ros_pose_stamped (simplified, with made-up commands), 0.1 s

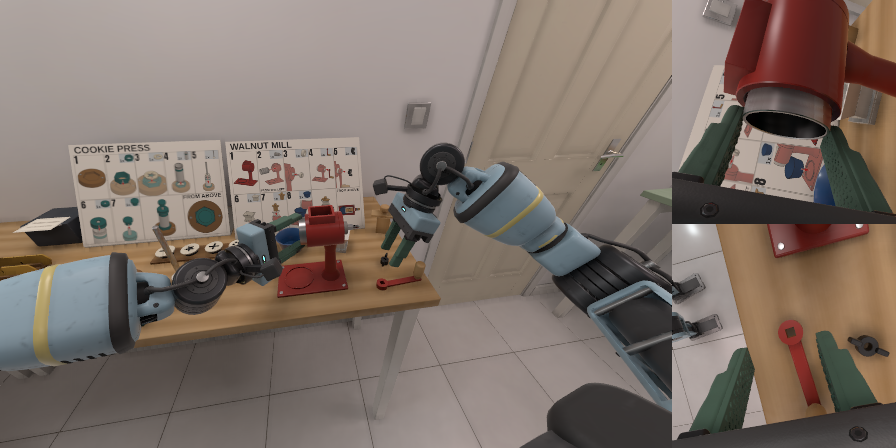R 519 -272 108, 4 32 -95, 98 -20 -2, 48. L 608 -83 149, 56 -82 -8, -12 1 -99, 58. Base. Camera 203 -29 435, 78 -28 -55, -34 -94 0
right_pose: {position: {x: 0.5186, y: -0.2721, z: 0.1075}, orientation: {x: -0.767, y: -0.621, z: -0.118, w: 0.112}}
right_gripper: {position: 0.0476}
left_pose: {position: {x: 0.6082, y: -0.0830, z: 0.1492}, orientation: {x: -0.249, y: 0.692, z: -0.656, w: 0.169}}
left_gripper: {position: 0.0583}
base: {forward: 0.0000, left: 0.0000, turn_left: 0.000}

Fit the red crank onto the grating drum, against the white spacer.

right_pose: {position: {x: 0.5171, y: -0.2735, z: 0.1026}, orientation: {x: -0.739, y: -0.656, z: -0.113, w: 0.103}}
left_pose: {position: {x: 0.6069, y: -0.0867, z: 0.1493}, orientation: {x: -0.247, y: 0.692, z: -0.658, w: 0.166}}
left_gripper: {position: 0.0483}
base: {forward: 0.0000, left: -0.0001, turn_left: 0.000}
